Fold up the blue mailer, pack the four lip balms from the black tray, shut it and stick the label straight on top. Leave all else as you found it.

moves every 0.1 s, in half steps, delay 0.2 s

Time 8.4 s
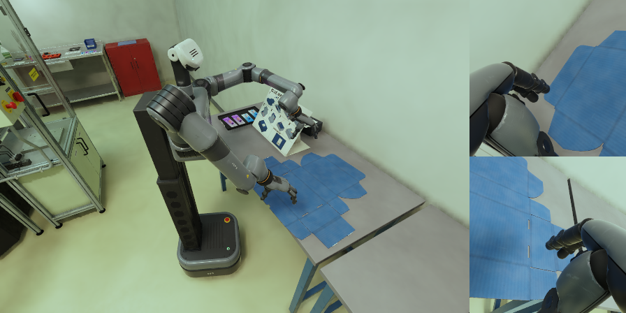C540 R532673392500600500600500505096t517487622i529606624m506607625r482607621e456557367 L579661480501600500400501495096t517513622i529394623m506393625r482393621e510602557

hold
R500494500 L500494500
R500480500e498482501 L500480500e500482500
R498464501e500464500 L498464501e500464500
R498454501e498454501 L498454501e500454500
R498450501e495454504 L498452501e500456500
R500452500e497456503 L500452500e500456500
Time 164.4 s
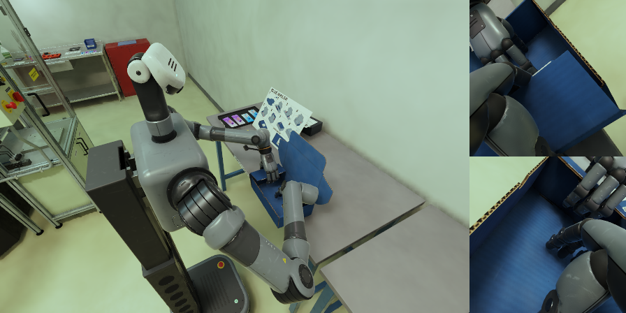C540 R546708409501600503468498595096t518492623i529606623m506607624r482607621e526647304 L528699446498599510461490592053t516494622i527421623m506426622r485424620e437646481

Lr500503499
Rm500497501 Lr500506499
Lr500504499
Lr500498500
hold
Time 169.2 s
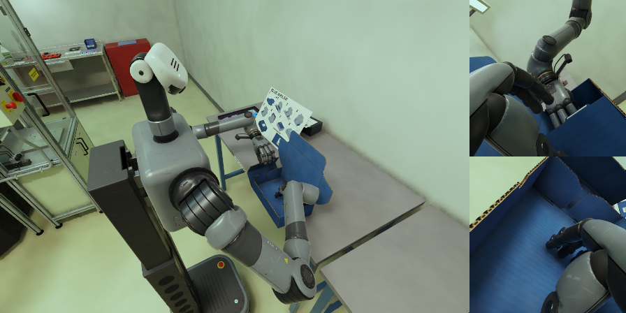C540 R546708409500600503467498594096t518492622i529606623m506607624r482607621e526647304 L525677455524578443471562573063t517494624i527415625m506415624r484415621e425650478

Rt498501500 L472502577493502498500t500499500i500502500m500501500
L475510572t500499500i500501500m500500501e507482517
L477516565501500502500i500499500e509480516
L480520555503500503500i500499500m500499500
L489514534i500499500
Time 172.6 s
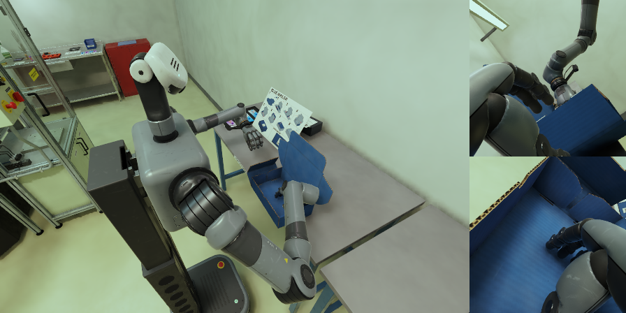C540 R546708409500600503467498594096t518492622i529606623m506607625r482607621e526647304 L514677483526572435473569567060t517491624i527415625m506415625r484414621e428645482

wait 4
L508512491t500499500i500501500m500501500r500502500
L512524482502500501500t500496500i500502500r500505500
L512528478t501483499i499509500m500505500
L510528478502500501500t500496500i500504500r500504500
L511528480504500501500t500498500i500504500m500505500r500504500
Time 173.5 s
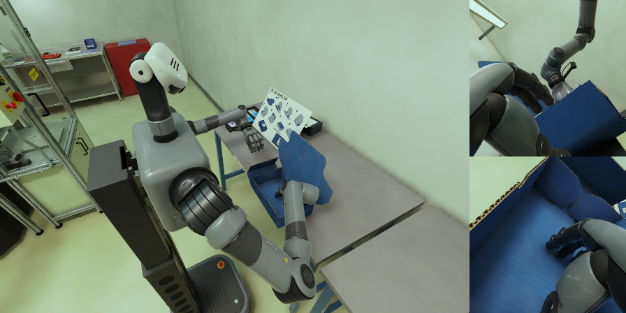C540 R546708409500600503467498594096t518492622i529606623m506607624r482607621e526647304 L515681480525573436473569567057t517489624i527417625m506415625r484417621e429646481

L513528480504500501500t500497500i500503500m500502500r500505500
L512528478502500501500t501483497i499510499m500504499
L512526478502500501500t500499500i500503500m500505500r500503500
L516516468t500498500i500503500m500504500
L521506457t499508501i500497500
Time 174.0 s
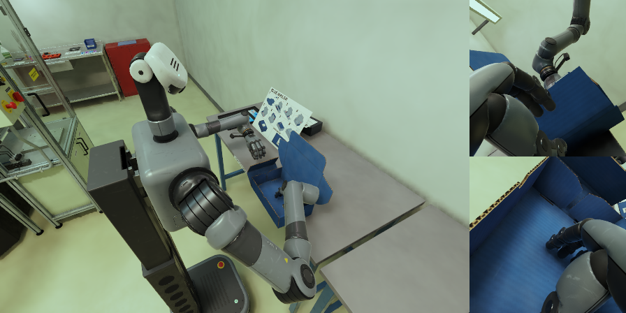C540 R546708409500600503467498594096t518492622i529606623m506607624r482607621e526647304 L517688474525575438472566569033t518474622i526427624m506422624r485424621e429649479

L525500447496500499500i500498500
L525498443491500496500e500514485
L527498442491500496500e500514485
L525500443e502516485
L526504445502500501500e500512485
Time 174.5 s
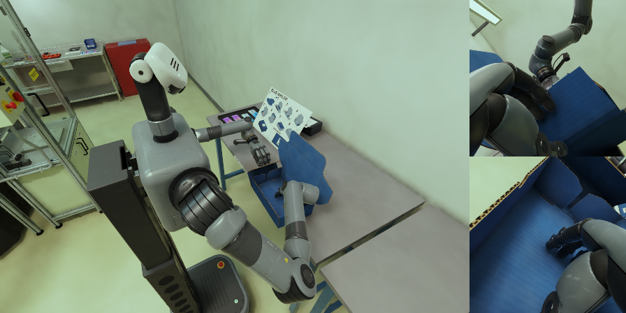C540 R546708409500600503467498594096t518492622i529606623m506607624r482607621e526647304 L523689460526572436473569567039t517481623i526425624m506425624r485425621e429653475

L525510447509500504500e501508489
L519510463519500507500e497498503
L511510480528498511500
L508510491531498514500
L507510494531500514500
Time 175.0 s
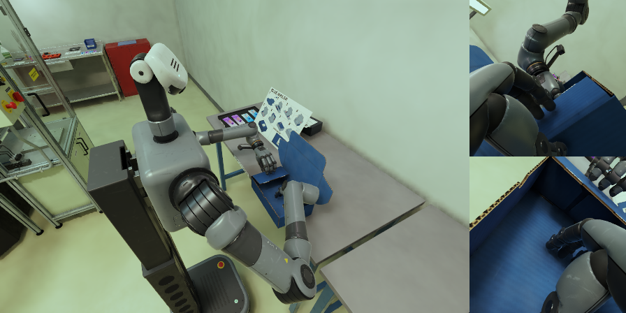C540 R546708409500600503467498594096t518492622i529606623m506607624r482607621e526647304 L528690447523579444471561574040t517482623i526425625m506425624r485425621e430655473

Rt500501501 L507510494532500512500
Rm500500502 L507512494530500512500
L507512494530500512500
Rt500501500 L507512494530500512500t500500501
Rm500500501 L505514495526500511500
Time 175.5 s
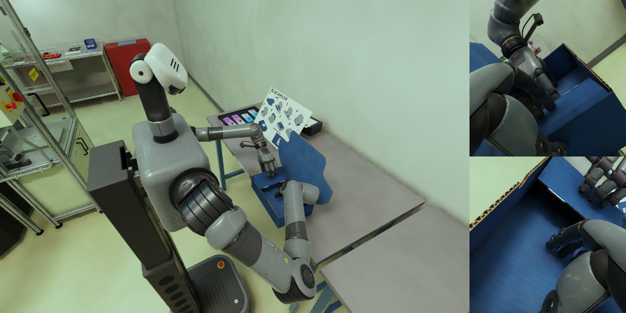C540 R546708409501600503467498594096t518492623i529606623m506607625r482607621e526647304 L529693446512595470465532588040t517482623i526425625m506425624r485425621e430650478

Rt500499499 L503516497524500512500
L504520499522500510500t500499500
Rt500500499 L504520499519502507500t500498500
L503520497514502506500
Rm500499500 L504518499512500505500
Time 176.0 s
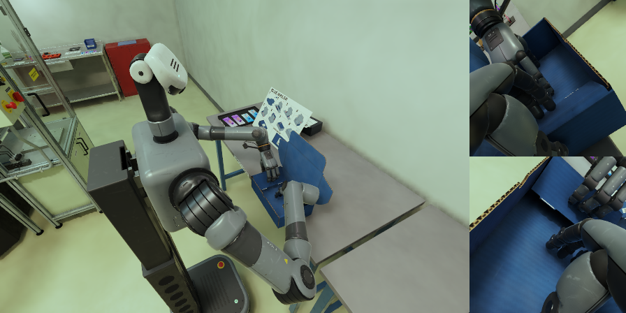C540 R546708409500600503467497594096t517492622i529606623m506607625r482607621e526647304 L529697445502600494463506593041t517482624i526425625m506425624r485425621e434647480

Rt500500501m500499500 L504518501509500504500t500498499
Rm500499500 L502516501507500502500m500501501
L502512501
hold
Lt501499500
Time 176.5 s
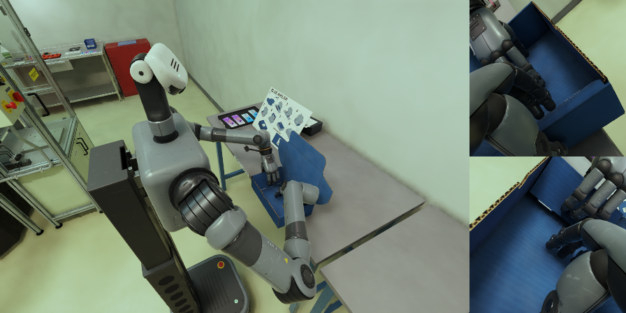C540 R546708409500600502467498594096t517492622i529606623m506607624r482607621e526647304 L529701445499600503463497593040t517481624i526425625m506425625r485425621e437647480

hold
hold
Lt500499500
Lm500500499
hold
Rm500500502
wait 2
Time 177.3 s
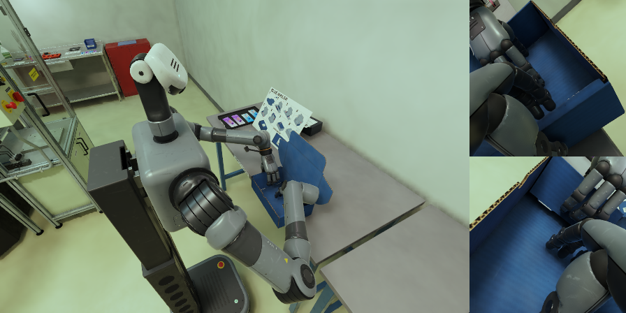C540 R546708409501600502467498594096t517492622i529606623m506607624r482607621e526647304 L529701445499600503463497593040t517481623i526425625m506425624r485425621e437647480

hold
Lt500499500
hold
hold
Li500501500
hold
Lt500499500
Rm500500501 Lm500500501
Rm500501500
Rm500501500
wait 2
Rm500500501
Rt501500500
hold
Lt500493499i500504500m500503499r500503500
L501504504t501482496i499509498m500506498r501506500
L500506506t502473493i499515497m500509498
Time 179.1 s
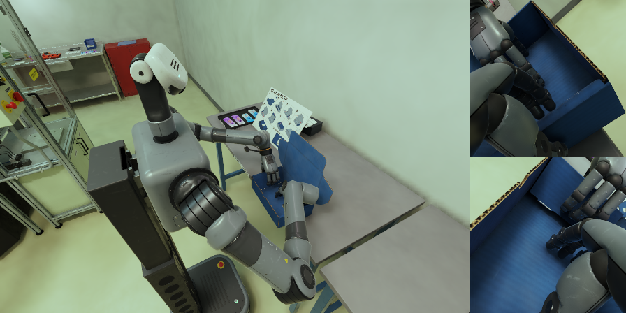C540 R546708409501600503467498594096t518492622i529606623m506607624r482607621e526647304 L529701445499600503463497593040t517482624i526425625m506425625r485425621e437647480

L500504508t503473493i499514497m500508498
L501504504t503476493i499513497m500507498r500504500
L502504499t503479493i499511497m500506499r500505500
L502504499t503479493i499512497m500506499r500505500
R501520496 L502506501t503479493i499512497m500506499r500504500
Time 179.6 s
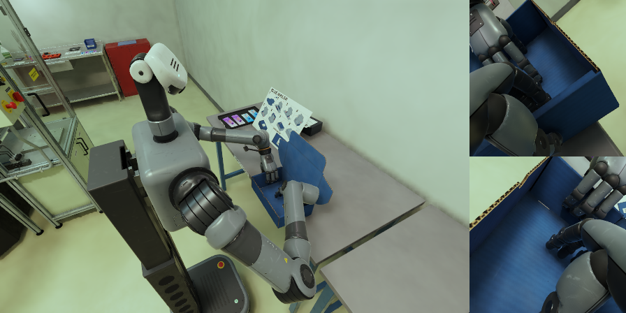C540 R546708409501600503466498594096t518492622i529606623m506607624r482607621e526647304 L528702447499600504463496593019t517469622i525435623m506434623r486432621e436647480

L502506501t503478493i499512497m500506499r500503500
L501508504i499513496m500506498r500504499
Lt503478492
L501508504m500506498r500504499
L500508506
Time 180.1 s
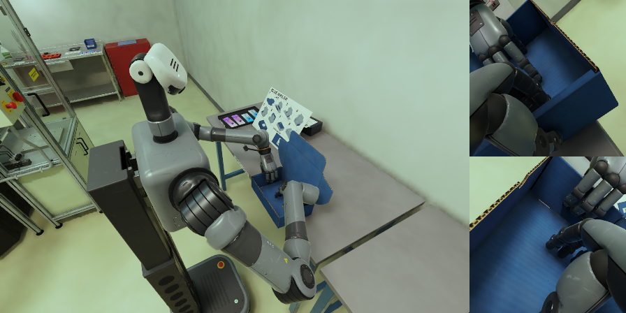C540 R546708409501600503467498594096t518492623i529606623m506607624r482607621e526647304 L528702447499600503463497593016t517468622i525436624m506435623r486436621e435647480

L500506506498500501500
L500504506496500499500t503478492i499514496m500508498
L500502508496500499500
L500500506
L502500506498498501500i499515495m500509497r500504499
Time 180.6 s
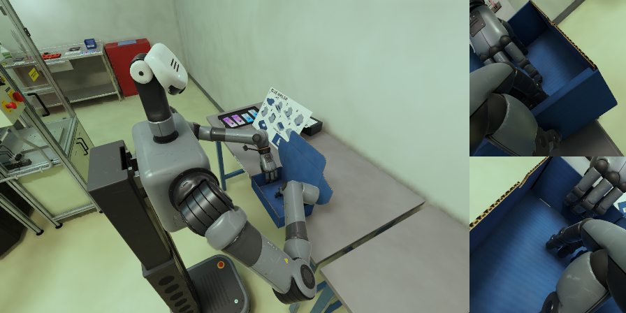C540 R546708409500600502467498594096t518493623i529606623m506607624r482607621e526647304 L528702448500600501463499593013t517466622i525437624m506436623r486437621e435647480

hold
Rt500499500
hold
Lt503482493m500506498r500502500
hold
L504496499
Lt503481493i499512496m500508497r500503499
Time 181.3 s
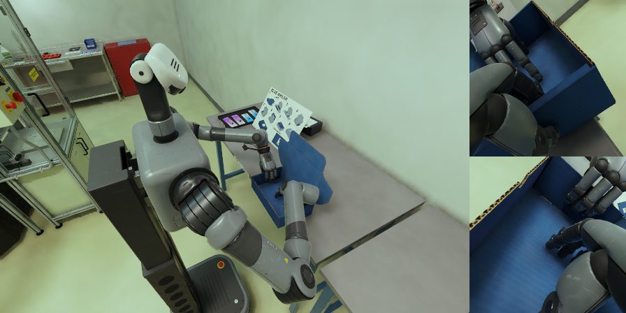C540 R546708409500600503467498594096t518492623i529606623m506607624r482607621e526647304 L528702449500600500462500593004t517462621i525441623m506441623r486440621e434647480

hold
hold
hold
Lt503479492i499513496m500508497
hold
L502498499
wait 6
Rm500501501 Lm500509495
Rt499500499
hold
hold
Rt500501501
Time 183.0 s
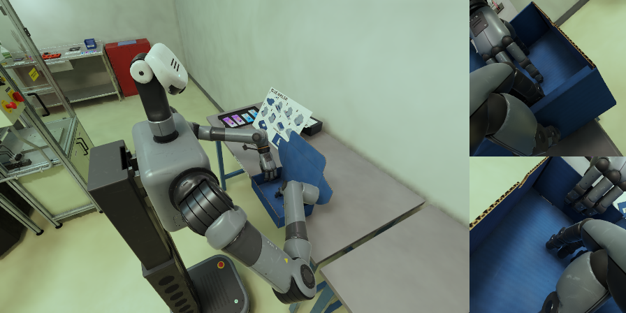C540 R546708409500600503467498594096t518492623i529606623m506607625r482607621e526647304 L528702449500600500463500593004t516463622i524442624m506442624r486441620e434647480

hold
hold
hold
hold
Rt500500499
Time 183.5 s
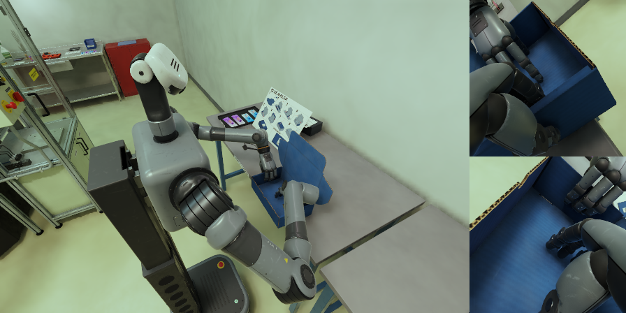C540 R546708409500600503467498594096t518492623i529606623m506607625r482607621e526647304 L528702448500600500463500593004t516463622i524443624m506442623r486441620e434647480

hold
hold
hold
L502500501
L502506501498500499500t503483493i500510496m500508496
L502512501t502485494i500508496m500507496
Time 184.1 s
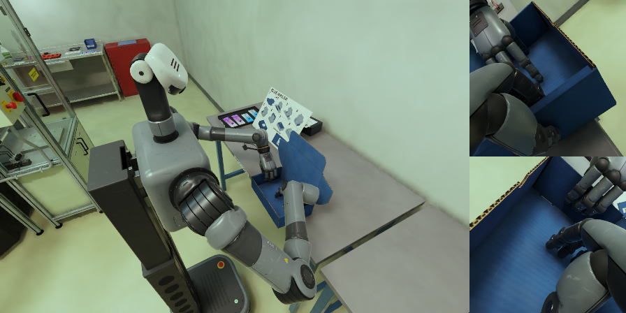C540 R546708409500600503467497594096t518492622i529606623m506607625r482607621e526647304 L528702449500600500463500593004t516463622i524443624m506442623r486441620e434647480

Rm500500501 L502520501496500499500t502487496i500507497
L502526501496500499500t502488496i500506498m500506497r500501500
L501530502496500499500t502489497i500505499
L501534504496500501500i500504499m500504499
Lt502486495i500505498m500502501
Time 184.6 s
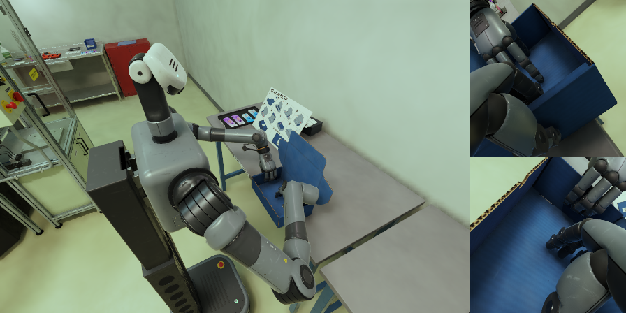C540 R546708409501600503467498594096t517492622i529606623m506607625r482607621e526647304 L528703448502600497463504593004t517464623i524443623m506443622r486442620e434648480

hold
L499518502m500502500
Rm500499501
Lt501488496m500504498
Lt501490497i500504499
L500516500t501492498i500503499m500503499
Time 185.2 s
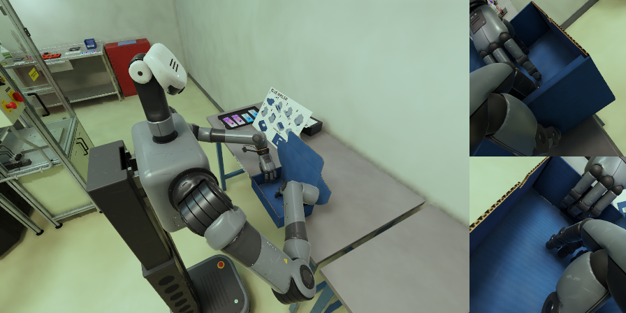C540 R546708409501600503467498594096t517492622i529606623m506607625r482607621e526647304 L528705448503600496463505593005t517464622i524443624m506442623r486442620e434648479

Lt501493498m500502499
L502514499t500497500i500501500m500501500
Lt500499500i500499500m500499500r500499500
L501512498498500501500t500500499
L501506498t500498499i500501500m500501500r500500501
L502488499t500498499i500499500m500499500r500499500
Rm500499501 L501468502498500501500t501499499i500498500m500498500r500498500
L502456501t501506499i501491500m500491500r499491500
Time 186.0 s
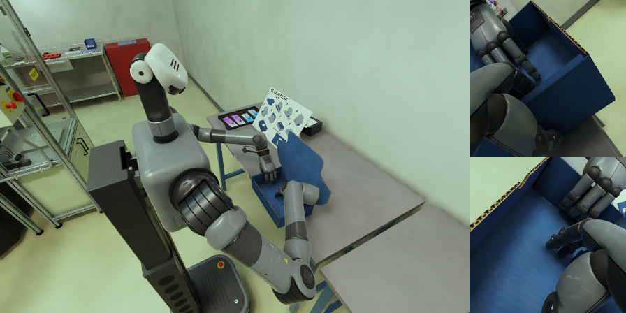C540 R546708409500600503467497594096t517492622i529606623m506607625r482607621e526647304 L528706448503600495463506593009t516467623i525442624m506442623r486441621e434649479

L502456501498500501500t501502500i500496501m500496501r500497500
L502448506t501508501i501493501m500493501r499493500
L499442511498500499500t500504501r500497500
L499448517496500499500t500509501i501491500m500491500r499491500
L498464523t500501500i500498500m500498500r500498500
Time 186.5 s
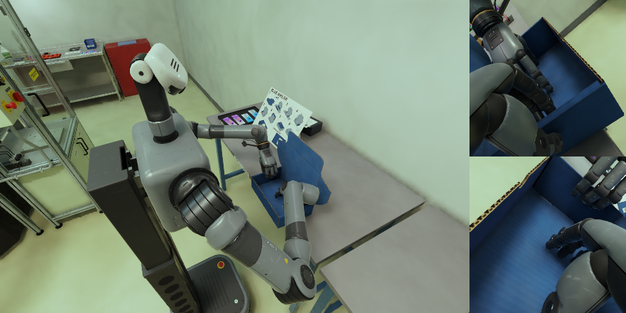C540 R546708409500600503467498594096t517492622i529606623m506607625r482607621e526647304 L528694448503600494463507593019t517471623i525436624m506435624r486435621e433646482

Rm500498501 L497480532t500505500i501494500m500495500r500495500
Rt501500501 L496496538t500509500i501491500m500491500r499491500
L498504530t500515500i501486500m500486500r499486500
Rt501500500 Lm500489500
hold
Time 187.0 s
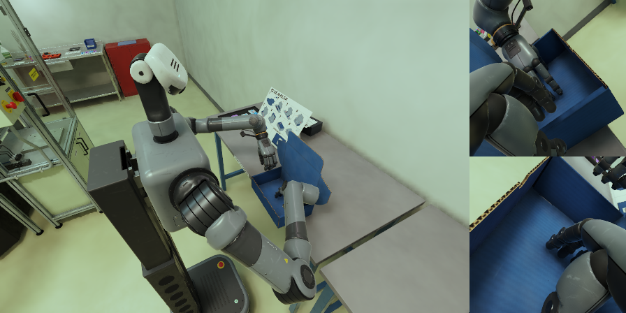C540 R546708409500600503467498594096t518492622i529606623m506607624r482607621e526647304 L526685455504600492463509593037t517480623i526426625m506426624r485426621e431642485

L502502501
Rm500499501
hold
hold
L502504501
Rt500501500
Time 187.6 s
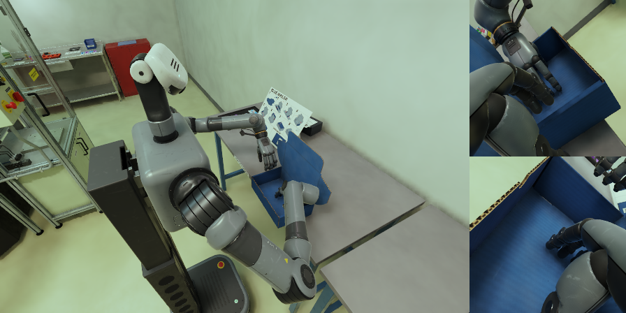C540 R546708409500600503466498594096t518491622i529606623m506607624r482607621e526647304 L526685457503600492463509593060t517492623i527416625m506415624r484415621e431642485

L502504501
hold
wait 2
L502512501
Rm500498502 L502520501
L502524501
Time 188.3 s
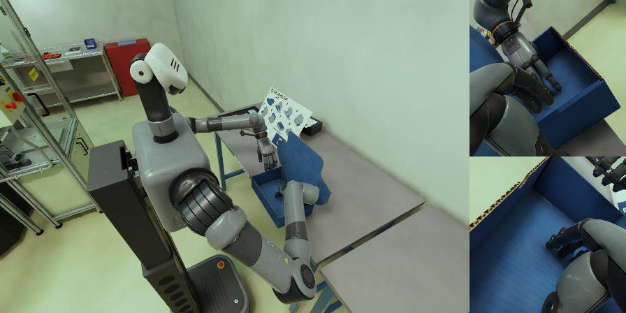C540 R546708409500600503467498594096t518492622i529606623m506607624r482607621e526647304 L526685457503600492463509593060t517492623i527416625m506415624r484415621e431642485

L503524503
L503524503
L501524504
L501522504
Lm500500501
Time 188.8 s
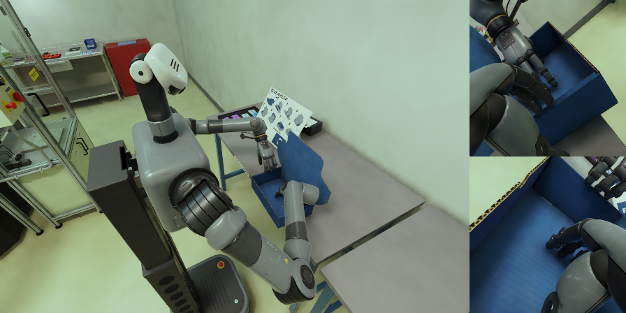C540 R546708409501600503467497594096t518492622i529606623m506607625r482607621e526647304 L526690456504600492463509593060t517492623i527415624m506415624r484415621e431643484

hold
hold
Rm500497501 Li500504500r500501501
Lm500503500
L500498506i500505501m500504501
L500482506r500502500
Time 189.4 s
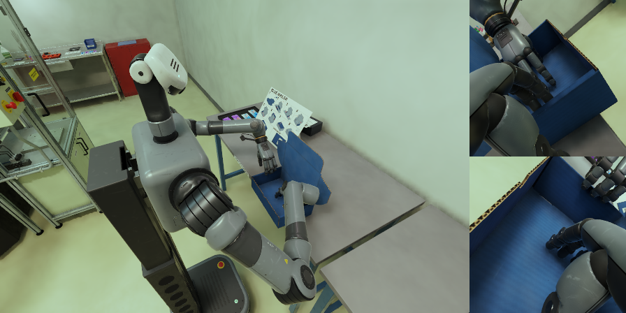C540 R546708409500600503467497594096t517492622i529606623m506608625r482607621e526647304 L526692456504600491463510593063t517492623i527413624m506413624r484414621e431644483

L500470508m500505500
Rm500497501 L502466506i500505500
Rm500497501 L503476503i500500499m500500499
L502490501i500498499
Lm500498500
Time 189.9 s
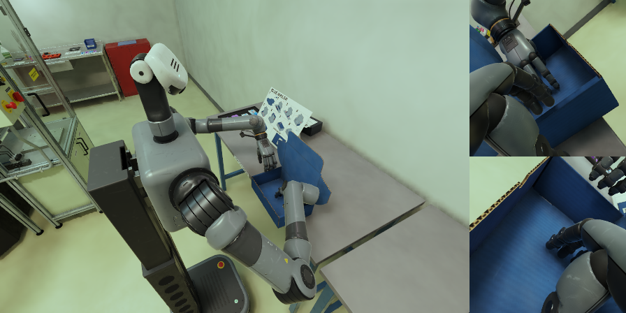C540 R546708409500600503467498594096t518491622i529606623m506607624r482607621e526647304 L526686457504600492463509593058t517492623i527418625m506417625r484415621e430642485

Li500498500
L504502501m500499500
hold
hold
Rm500497502
